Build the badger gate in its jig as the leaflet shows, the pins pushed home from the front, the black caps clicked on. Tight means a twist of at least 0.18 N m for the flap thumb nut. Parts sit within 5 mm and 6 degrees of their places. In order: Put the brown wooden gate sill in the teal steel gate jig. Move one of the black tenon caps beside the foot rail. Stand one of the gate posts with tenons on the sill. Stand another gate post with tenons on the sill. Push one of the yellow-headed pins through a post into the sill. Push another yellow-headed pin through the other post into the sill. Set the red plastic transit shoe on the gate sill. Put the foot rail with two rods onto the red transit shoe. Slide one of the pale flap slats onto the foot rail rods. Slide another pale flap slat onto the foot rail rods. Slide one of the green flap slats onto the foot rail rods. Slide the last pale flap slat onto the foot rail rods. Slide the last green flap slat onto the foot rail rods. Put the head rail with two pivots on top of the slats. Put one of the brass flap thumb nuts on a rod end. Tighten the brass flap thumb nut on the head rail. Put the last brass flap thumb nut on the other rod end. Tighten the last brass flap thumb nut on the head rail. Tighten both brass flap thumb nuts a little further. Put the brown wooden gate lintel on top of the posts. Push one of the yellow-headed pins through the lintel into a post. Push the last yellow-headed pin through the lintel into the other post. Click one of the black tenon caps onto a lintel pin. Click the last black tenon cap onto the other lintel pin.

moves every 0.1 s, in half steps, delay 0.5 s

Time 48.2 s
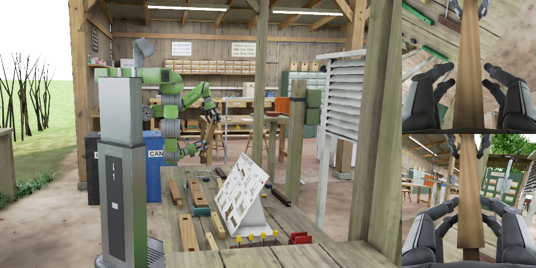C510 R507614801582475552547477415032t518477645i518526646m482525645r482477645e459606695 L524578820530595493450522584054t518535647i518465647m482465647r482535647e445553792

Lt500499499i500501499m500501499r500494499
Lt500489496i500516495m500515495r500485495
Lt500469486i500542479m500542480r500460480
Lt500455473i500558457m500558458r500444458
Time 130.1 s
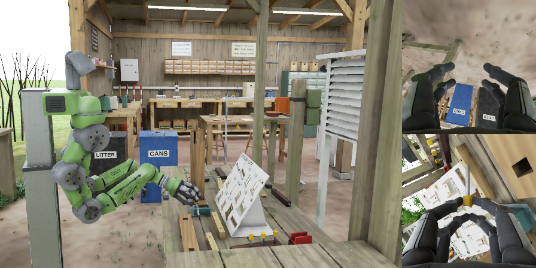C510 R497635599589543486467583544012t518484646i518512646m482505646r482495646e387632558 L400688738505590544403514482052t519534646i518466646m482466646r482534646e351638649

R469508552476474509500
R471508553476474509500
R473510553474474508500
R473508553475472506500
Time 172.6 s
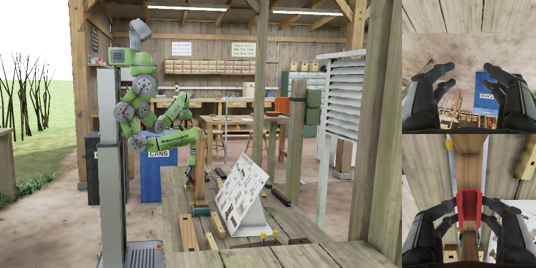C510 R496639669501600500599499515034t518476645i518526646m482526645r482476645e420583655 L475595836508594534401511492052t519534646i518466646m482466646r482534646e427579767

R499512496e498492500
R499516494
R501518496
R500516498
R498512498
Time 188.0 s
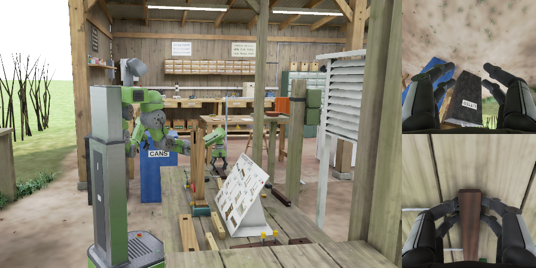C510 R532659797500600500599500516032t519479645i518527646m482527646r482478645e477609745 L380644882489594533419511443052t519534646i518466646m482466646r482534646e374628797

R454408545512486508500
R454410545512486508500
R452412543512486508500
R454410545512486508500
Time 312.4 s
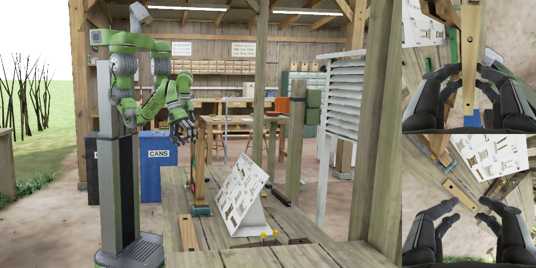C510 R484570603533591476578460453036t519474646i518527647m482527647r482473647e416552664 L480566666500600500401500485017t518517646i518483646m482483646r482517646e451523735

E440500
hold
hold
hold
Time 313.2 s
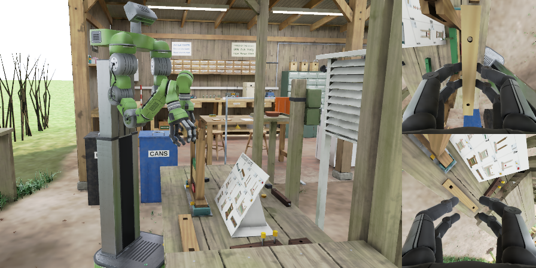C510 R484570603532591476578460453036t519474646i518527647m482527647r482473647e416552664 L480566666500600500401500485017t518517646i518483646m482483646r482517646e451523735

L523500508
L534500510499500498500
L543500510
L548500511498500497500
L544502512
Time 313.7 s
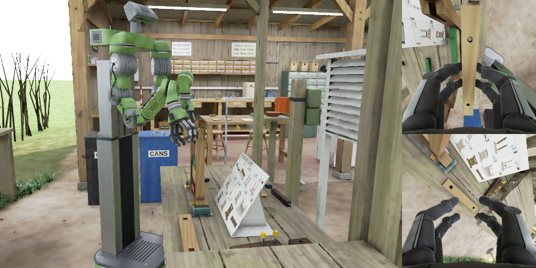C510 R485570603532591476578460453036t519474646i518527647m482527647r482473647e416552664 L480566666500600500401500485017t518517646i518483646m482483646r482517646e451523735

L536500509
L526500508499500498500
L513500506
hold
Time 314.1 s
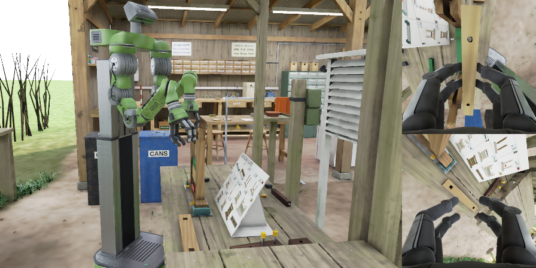C510 R485570603532591476578460453036t519474646i518527647m482527647r482473647e416552664 L487566667500600500401500485017t518517646i518483646m482483646r482517646e454522735

hold
hold
L497506502
L497516502
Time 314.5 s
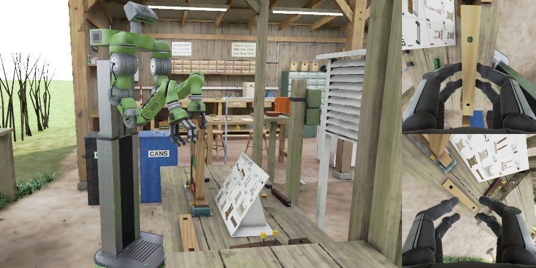C510 R485570603532591476578460453036t519474646i518527647m482527647r482473647e416552664 L496567669501600499401501485017t518517646i518483646m482483646r482517646e457522734

L498524504e499508505
L499528505e497508506
L499528505498500501500i500539475r500467484e499510505
L498522504
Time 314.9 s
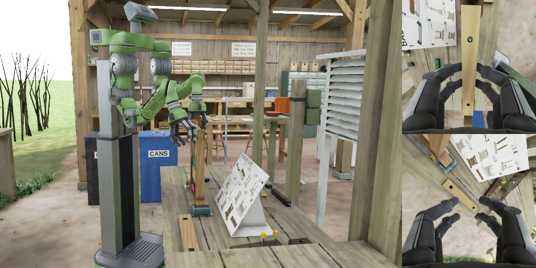C510 R484570603532591476578460453036t519474646i518527647m482527647r482473647e416552664 L496567669502600499401502485017t518517646i518483646m482483646r482517646e458523734

L499516503
L498512504
L498506504
hold
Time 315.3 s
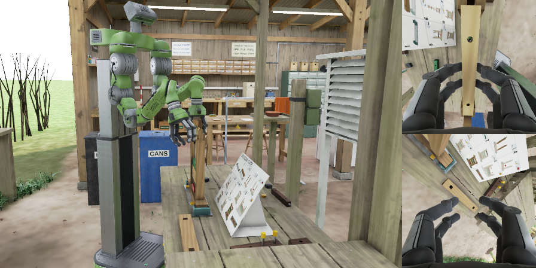C510 R485570603532591476578460453036t519474646i518527647m482527647r482473647e416552664 L496573669502600499401501485017t518517646i518483646m482483646r482517646e457524735

hold
L499502505497500499500
L500506507496500500500
L500512507495500503500
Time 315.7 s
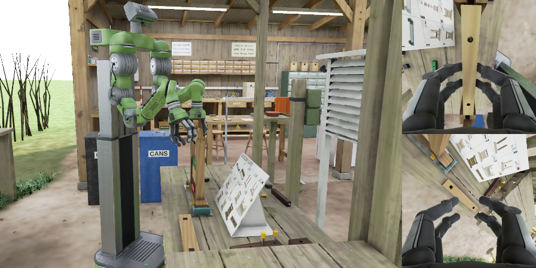C510 R485570603532591476578460453036t519474646i518527647m482527647r482473647e416552664 L496577669501600498401501485017t518517646i518484645m482484646r482517646e457526736

L499518505
L498520504
L499518503
L499512503
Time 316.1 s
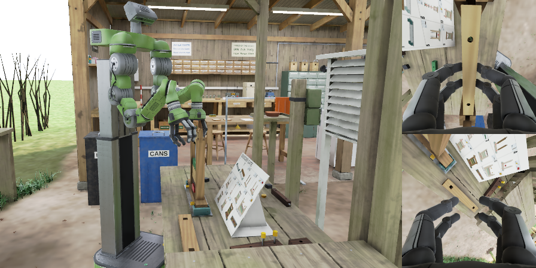C510 R485570603532591476578460453036t519474646i518527647m482527647r482473647e416552664 L496577669501600497401501485017t518517646i518484645m482484646r482517646e456527737

L499502503
hold
hold
L498510501503500498500t500475488i500536479m500532483r500470486
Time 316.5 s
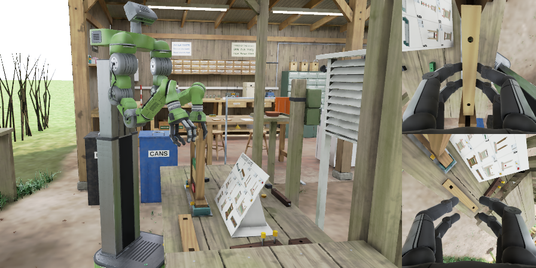C510 R485570603532591476578460453036t519474646i518527647m482527647r482473647e416552664 L496581670500600496401499485017t518517646i518484645m482484645r482517646e456529738

L498524497508500493500t500479490i500531483m500526487r500477490
L496536498508500482500t500483493i500527487m500522491r500481493
L496544500506500471500t500485494i500524489m500519493r500484495
L492548502506500466500t500486494i500521490m500517493r500486495
L493552504504500467500t500488496i500520491m500516494r500488496
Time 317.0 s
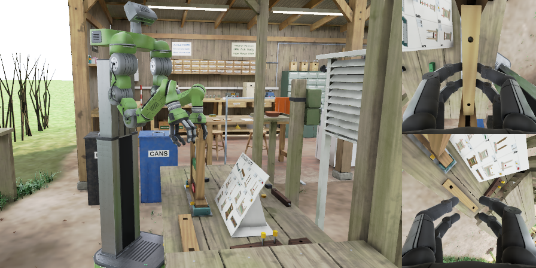C510 R485570603532591476578460453036t519474646i518527647m482527647r482473647e416552664 L496582670500600496401499485017t518517646i518484645m482484645r482517646e456530738

L497550502502500476500t500489496i500519491m500515494r500489496
L499550503502500487500i500519492r500490497
L502542503501500497500t500490497i500519492m500515495
L501536502498500501500t500491497i500518492r500491497
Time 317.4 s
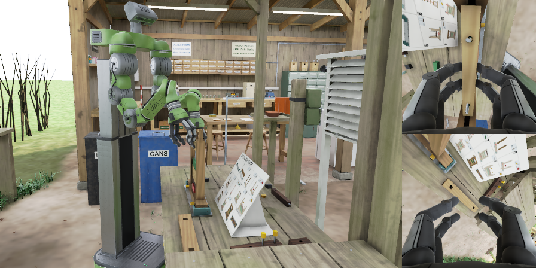C510 R485570603532591476578460453036t519474646i518527647m482527647r482473647e416552664 L496590669512599501402512486018t518517646i518483646m482483646r482517646e453534737

L499526503498500501500m500514495
L500516504i500517493r500490497
L499508505
hold
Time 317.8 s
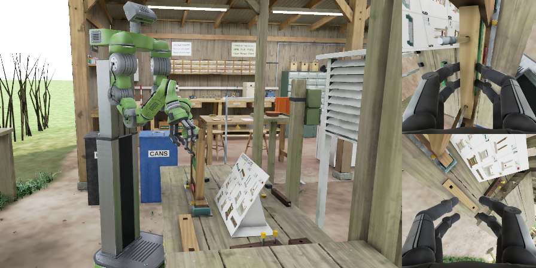C510 R484570603533591476578460453036t519474646i518527647m482527647r482473647e416552664 L496599669529596504405529486019t518517646i518482646m482482646r482517646e449539738

L499502503
Lt500491497
Lt500493498i500513495m500510496r500493498
Lt500498500i500504499m500504499r500497500
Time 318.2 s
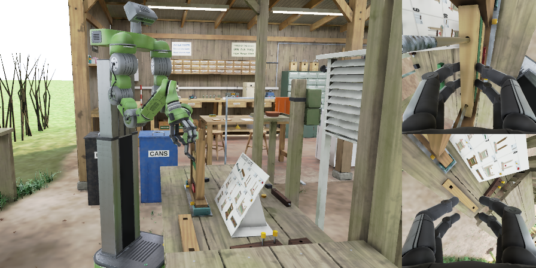C510 R485570603532591476578460453036t519474646i518527647m482527647r482473647e416552664 L496605669527596503405528486019t518517646i518482646m482482647r482518646e449541738

Lt500501500i500499500m500499500r500501500
Lt500501500i500499500m500499500r500501500
Lt500502500i500499500m500499500r500502500
Lt500502500i500498500m500498500r500502500
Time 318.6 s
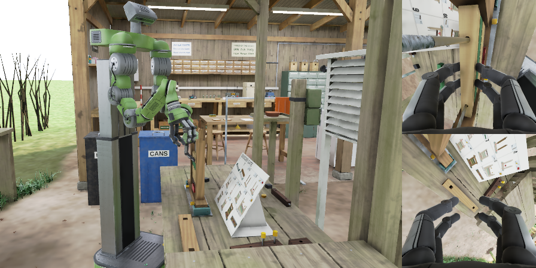C510 R484570603532591476578460453036t519474646i518527647m482527647r482473647e416552664 L496606669527596503405528486019t518517646i518482646m482482647r482518646e449542738

Lt500506500i500495500m500494500r500506500
Lt500511500i500489500m500489500r500511500
Lr500510500
Lt500506500
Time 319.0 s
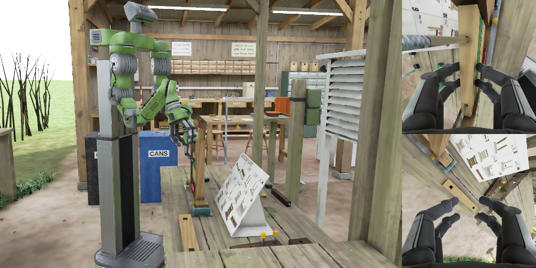C510 R485570603532591476578460453036t519474646i518527647m482527647r482473647e416552664 L496606669528596503405528486024t518519646i518480647m482480647r482520647e449542739

Lm500497499
hold
L497498502
L489488502
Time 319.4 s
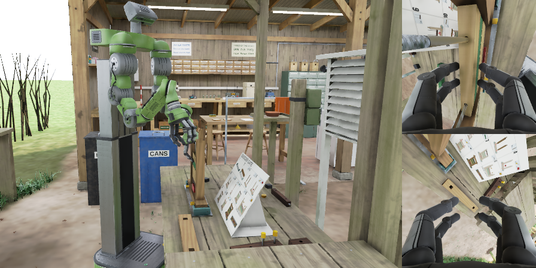C510 R485570603532591476578460453036t519474646i518527647m482527647r482473647e416552664 L496606669528596503405528486040t518528647i518472647m482472647r482527647e449542739

L479474500
L461456497
L451444496
L459444496498494501500
L477452500496486500500
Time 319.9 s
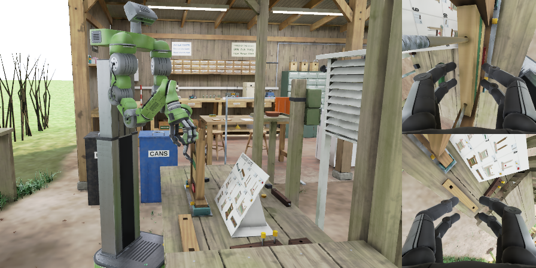C510 R485570603532591476578460453036t519474646i518527647m482527647r482473647e416552664 L496606669528596503405528486047t518532647i518468647m482468646r482532647e449542739

L509470504494476501500
L538488510493468500500
L551498517491464501500
L547498521491464501500
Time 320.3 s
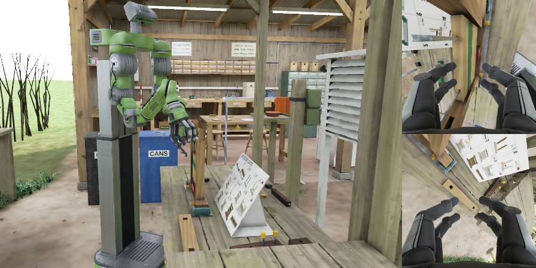C510 R484570603532591476578460453036t519474646i518527647m482527647r482473647e416552664 L487596668528596503405528485047t518532647i518468647m482468646r482532647e447539740

L540498525490464499500
L537498527490464499500
L536500530490464499500
L534502531490464499500
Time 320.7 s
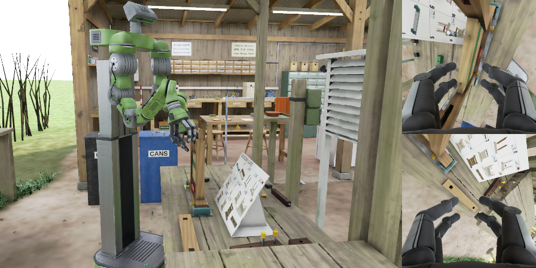C510 R484570603532591476578460453036t519474646i518527647m482527647r482473647e416552664 L491591669527596503410527466047t518532647i518468647m482468646r482532647e447537739

L532504532491464501500
L531504530493464500500
L531506530492464498500
L531506533490464499500
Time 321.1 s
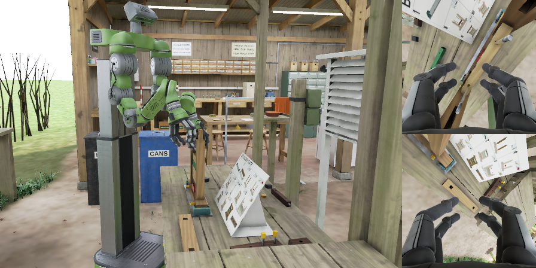C510 R485570603532591476578460453036t519474646i518527647m482527647r482473647e416552664 L501591674526597503423523440047t518532647i518468647m482468646r482532647e450538741

L531506533490464499500
L531508533490464499500
L528510532491464501500
L528510532491464501500
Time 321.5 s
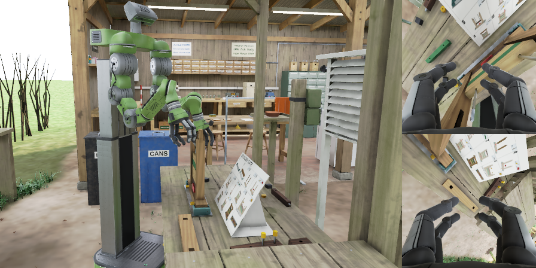C510 R485570603532591476578460453036t519474646i518527647m482527647r482473647e416552664 L508592680525597504443518420047t518532647i518468647m482468646r482532647e453540743

L528512532490464499500
L526516533490464499500
L525518534490464499500
L523518535490464499500
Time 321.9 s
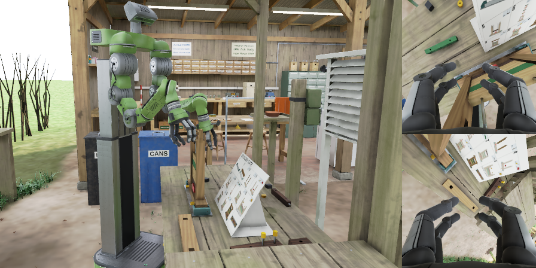C510 R484570603532591476578460453036t519474646i518527647m482527647r482473647e416552664 L515594687524597503467511406047t518532647i518468647m482468646r482532647e454543746

L521522536492464498500
L521524536492464498500
L520526535489464497500
L519530533489464497500
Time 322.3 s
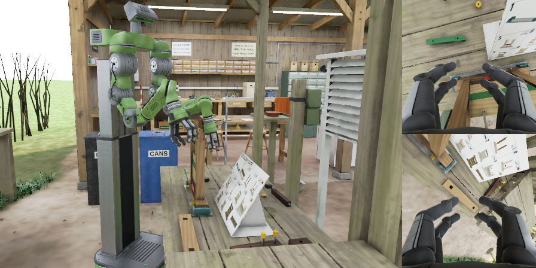C510 R485570603532591476578460453036t519474646i518527647m482527647r482473647e416552664 L521597693523597503494504400047t518532647i518468647m482468646r482532647e456545748

L521530532492464498500
L523532531492464498500
L522534529490464499500
L520534530490464499500
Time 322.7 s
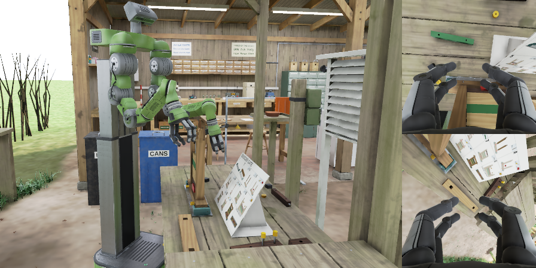C510 R485570603532591476578460453036t519474646i518527647m482527647r482473647e416552664 L527602701523597502522497402047t518532647i518468647m482468646r482532647e456548752

L520534530492464498500
L522534529492464498500
L522536529490464499500
L522536529489464497500
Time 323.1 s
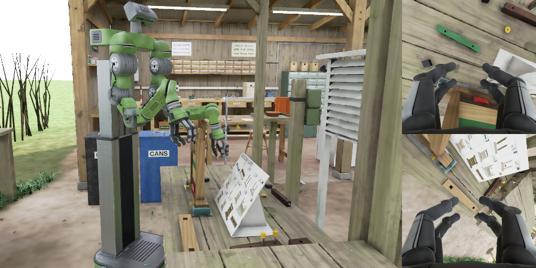C510 R485570603532591476578460453036t519474646i518527647m482527647r482473647e416552664 L532610707524597502548490413047t518532647i518468647m482468646r482532647e457551754

L520538530492464498500
L520538530492464498500
L522536529490464499500
L522536529489464497500
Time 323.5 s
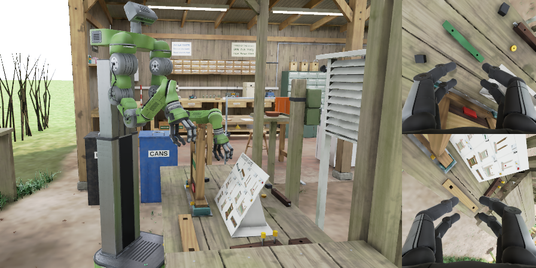C510 R485570603532591476578460453036t519474646i518527647m482527647r482473647e416552664 L537617713524597501570484430047t518532647i518468647m482468646r482532647e458554756

L522538529491464496500
L521538527492464498500
L522538529490462499500
L519536528490464499500
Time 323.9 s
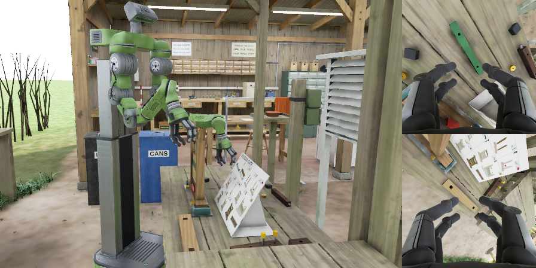C510 R485570603532591476578460453036t519474646i518527647m482527647r482473647e416552664 L542626719524597501586479453047t518532647i518468647m482468646r482532647e460556757

L517530525492470498500
L513524518495478499500
L506512510497488499500
L500502504499496498500
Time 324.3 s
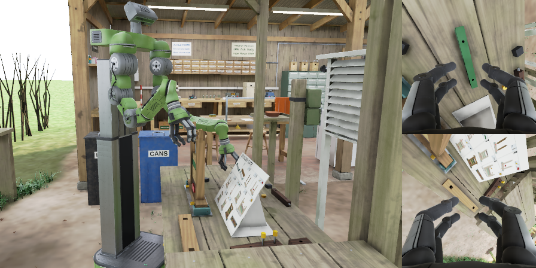C510 R485570603532591476578460453036t519474646i518527647m482527647r482473647e416552664 L547635725525597501595476481047t518532647i518468647m482468646r482532647e463557757

hold
hold
hold
hold
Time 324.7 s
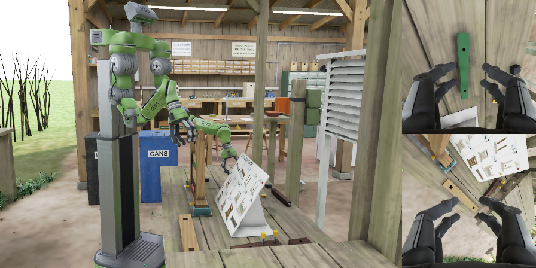C510 R485570603532591476578460453036t519474646i518527647m482527647r482473647e416552664 L551641730525597501597475502047t518532647i518468647m482468646r482532647e467558758

hold
hold
L497500499
hold
L498498501
